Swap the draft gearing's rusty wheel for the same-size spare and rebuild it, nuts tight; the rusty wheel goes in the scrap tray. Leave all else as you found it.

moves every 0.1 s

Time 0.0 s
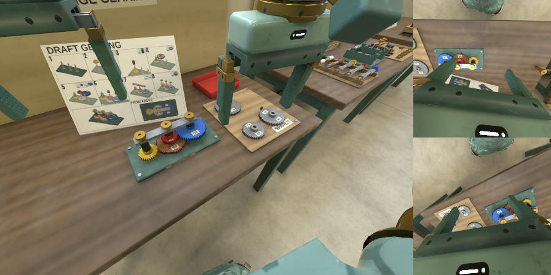C549 R524541299500600501407500464110e592507312 L459532291499600499406499465110e403492247

L500499499
B501495504
R500499499 B504484513
B508469526
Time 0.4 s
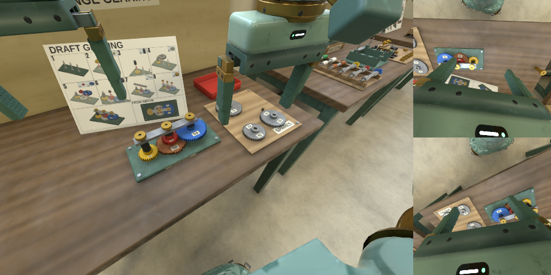C549 R524540299500600501407500464110e592507311 L459532291500600499406500465110e403492248

L503500502 B512456536
B515447543
B516444546
B514448543
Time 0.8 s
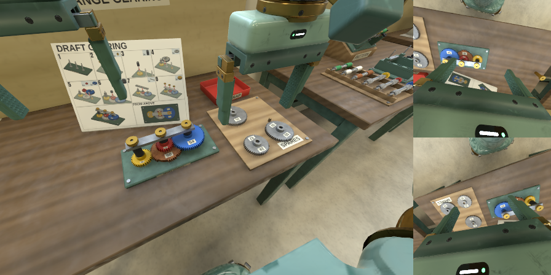C549 R524541299500600500407500464110e591507309 L459532291499600499406499465110e401492247

B511457536
B508469526
B504485513
hold
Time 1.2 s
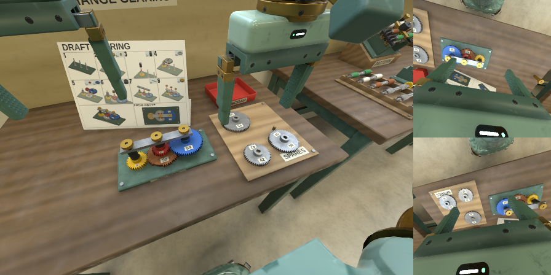C549 R524541299500600500407500464110e592507311 L459532291499600499406499465110e403492247

hold
hold
hold
hold
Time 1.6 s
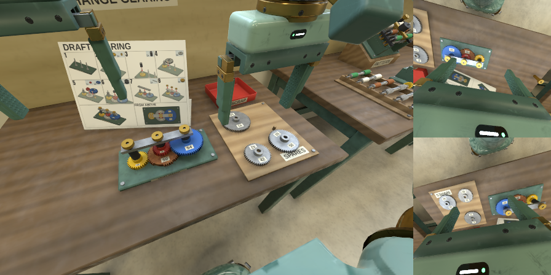C549 R524541299500600500407500464110e592507312 L459532291499600499406499465110e403492247

hold
R497501501500511500460 L498507503500497500460
R495504504500523500460 L496516509500493500460
R491508507500536500460 L493528516500488500460
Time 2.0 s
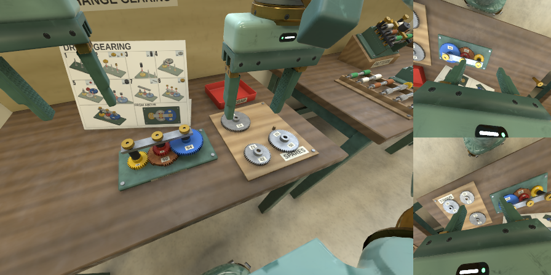C549 R522542300500600501401500486070e591508313 L458536293499600499409499458070e403494248

R488509509500547500469 L491535521500484500473
R486510510500554500500 L490540523501482500500
R486511510500556500500 L490541524501482500500
R486511510500557500500 L490541523501482500500
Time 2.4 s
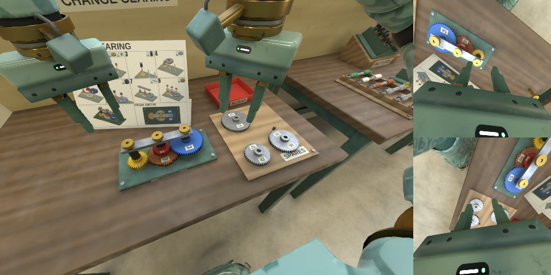C549 R516546305500600500419500559043e586511316 L454553303500600499423499437043e401503254

R487510510501557500500 L490539522501483500500
R487510510501557500500 L491534519501485500500
R486511510500558500500 L493527516500488500500
R486511510500558500500 L496518511500492500500
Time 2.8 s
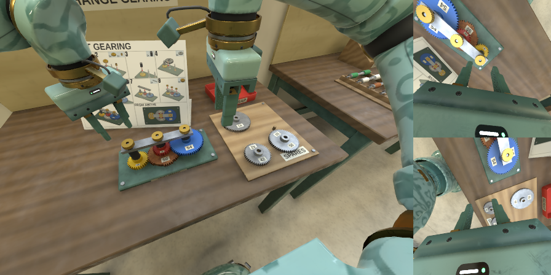C549 R511551309500600500489500599043e580516319 L451567311500600499437499422043e400512258

R486511510500557500500e485516508 L498511506501495500500
R486510509501557500500e484518508 L499505502
R486510510501557500500
R487511510501557500500
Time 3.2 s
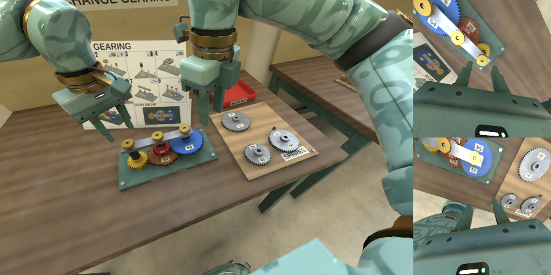C549 R505555314500600500566500575043e574522323 L450569312500600500439500421043e400514259

R487511510500557500500
R486511510500558500500
R486511510501558499500
R486510510501557499500
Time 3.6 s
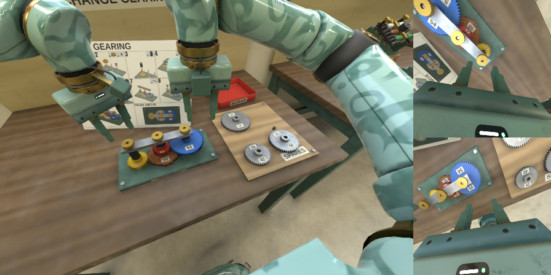C549 R499560318500600500600500502043e568529324 L450569312500600500439500421043e400514259

R486510510501557500500e488509502
R486511510501557500500e490504501
R487511510501557500500e489506501
R487510510500556500500e489505500
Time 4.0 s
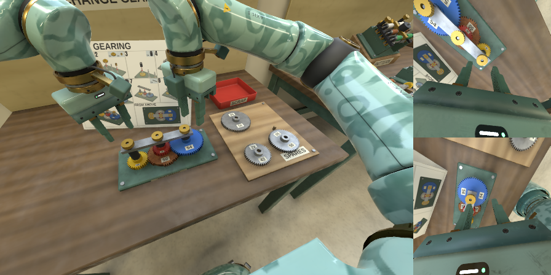C549 R493565322500600500569500428043e562532325 L450569312500600500439500421043e400513259

R487509510500554500500e489506500
R489508508501546500500e490504500
R491508506501537500500e492505500
R494505504501527500500
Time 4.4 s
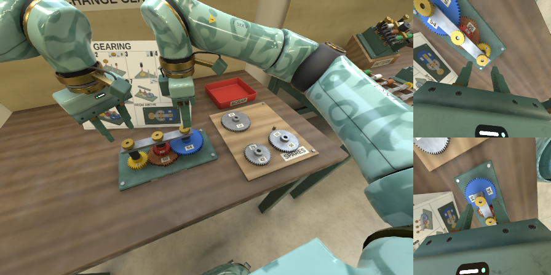C549 R488569326500600500514500401043e558534325 L450569312500600500439500421043e400514259

R496502502500518500500
R498501501500509500500
hold
hold
hold
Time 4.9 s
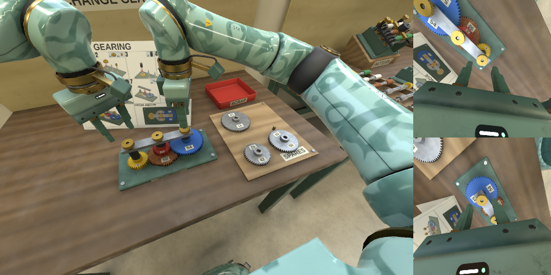C549 R487569327500600500502500400043e557535325 L450569312500600500439500421043e400514259

hold
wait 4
R501498499 L500499499
hold
hold
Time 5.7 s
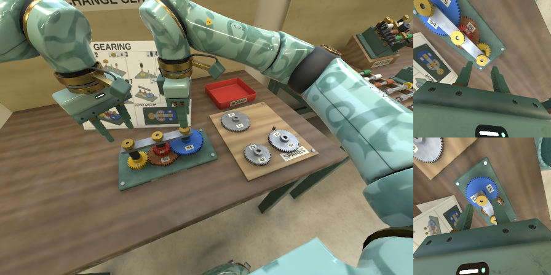C549 R488569327500600500503500400043e557535325 L450569312500600500439500421043e400514259

R500500499
hold
R500501499 L500500499
R498507500 L500508499
R496515500 L500518499
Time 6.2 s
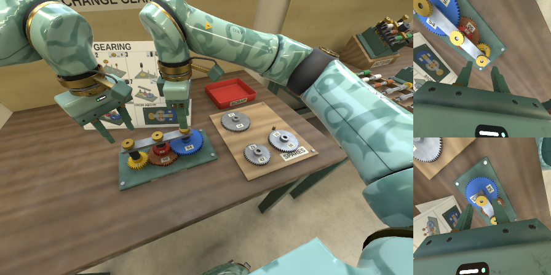C549 R487571327500600500503500400043e557536325 L450571312500600500439500421043e399514260

R496521500500501500500 L500525499
R498522500 L500526500
R499517500 L500520499
R500511499 L500512499
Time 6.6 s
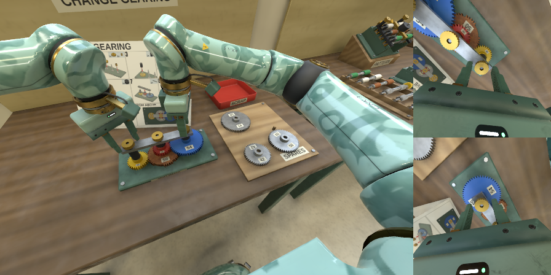C549 R486579327500600500502500400043e556542325 L450581312500600500439500421043e398520261

R500505499 L500506499
R500501499500500500472 L500502500500500500472
hold
hold
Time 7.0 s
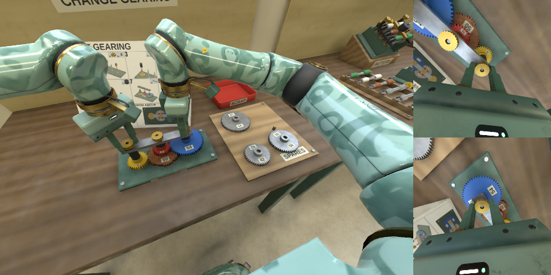C549 R486580327500600500502500400031e556543325 L450582312500600500439500421031e398521261

hold
L500499498500496500500
L500499498500475500500
R500499498500496500500 L500499498500452499500
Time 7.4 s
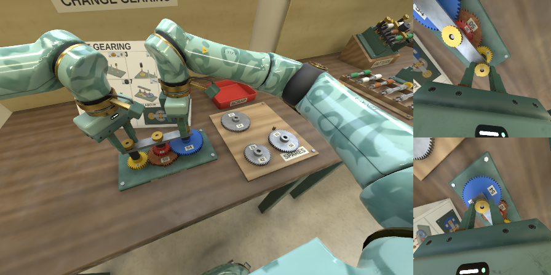C549 R486580327500600500502500400030e556543325 L450582312500600500459500409031e398521261

R500499498500475501500 L500499498500440499500
R500499498500452501500 L499499498500437499500
R501499498499440500500 L499499498500437499500
R501499498499437500500 L499499498500436500500
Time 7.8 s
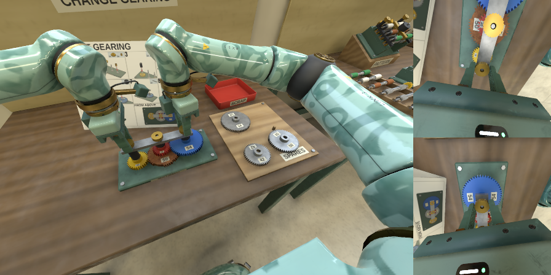C549 R486580327499600500564500423030e557539325 L450582312500600500545500411031e397525261

R501499498500437500500 L499499498499437500500e499512502
R501499498500437500500 L499499498499437500500
R501498498500437500500 L499499498499436499500
R500498498500438500500 L499499497500436499500
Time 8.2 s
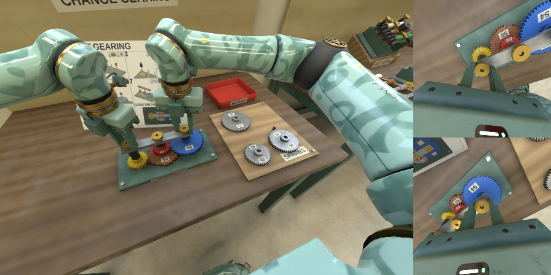C549 R486580327500600500600500503030e558532325 L450582312500600500598500480031e397529262

R500498498500438500500 L499499497500437500500
R500498498500437500500e500491499 L499499497499437499500
R500498498500437500500 L499499497499436499500
R500498498500438500500 L499499497499436499500
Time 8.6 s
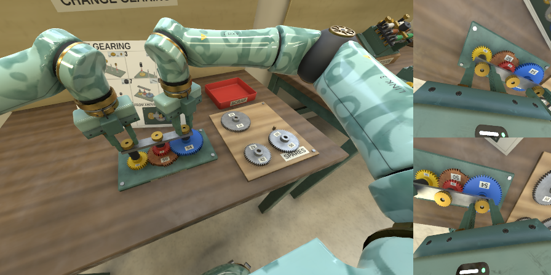C549 R486580327500600500560500580030e558528324 L450581312500600500576500564031e397534262

R500498498499438500500 L499499497499436499500e501517502
R500498498499438500500 L499499497499437499500
R500498498499437501500 L499500497500437500500
R500498498499438501500 L499500497500437500500
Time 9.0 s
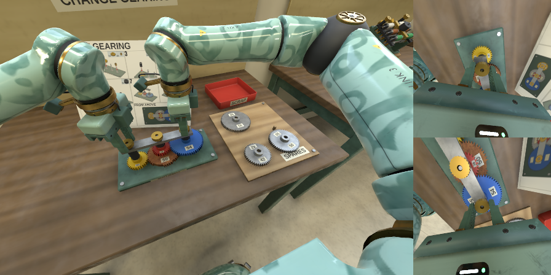C549 R486580327500600500475500597030e558523323 L450581312500600500498500600031e397540263

R500498498499438500500 L499500497500436500500
R500498498500441500500 L499500497500440499500e501509500
R500498498500462500500 L499500498500462499500
L499500498499485500500
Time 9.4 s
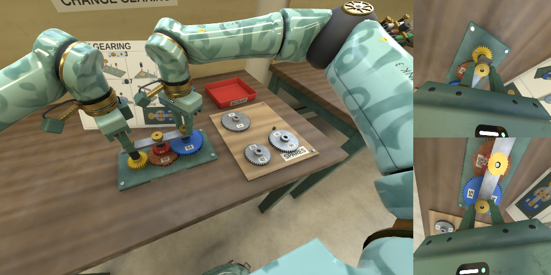C549 R486580327500600500420500560030e558520323 L450581312500600501436500577031e398544263

hold
L499500497499499500500
hold
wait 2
R500498498500504500513 L499500498499504500512
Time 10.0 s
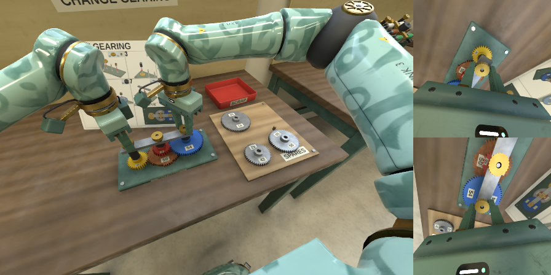C549 R486580327500600500420500559030e558520323 L450581312500600500435500576031e398544263

R500498498500525500500 L499500498500525500500
R500499499500549500500 L500499498500547500500
R501500500500561500500 L501499499500559500500
R501500500500562500500 L501499500500562500500
